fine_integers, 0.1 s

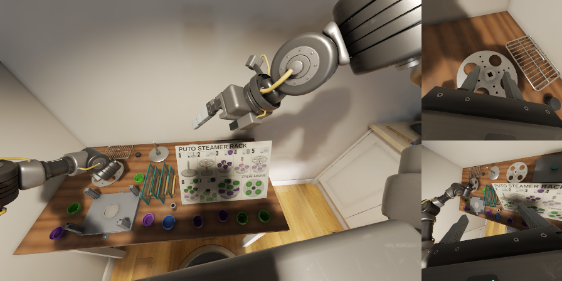R 394 -79 1301, 39 50 -77, 27 -87 -42, 110. L 628 479 872, 51 54 -67, 72 -69 0, 50. Base. Camera 128 -15 1536, 67 -12 -73, -18 -98 0
39398,-7870,130149,-25593,-2280,-6261,11000,62840,47883,87198,-23971,-10240,-10666,5041,0,0,0

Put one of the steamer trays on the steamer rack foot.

39422,-7832,130148,-25596,-2281,-6262,11000,63445,48498,85340,-23989,-10225,-10669,5041,0,0,0
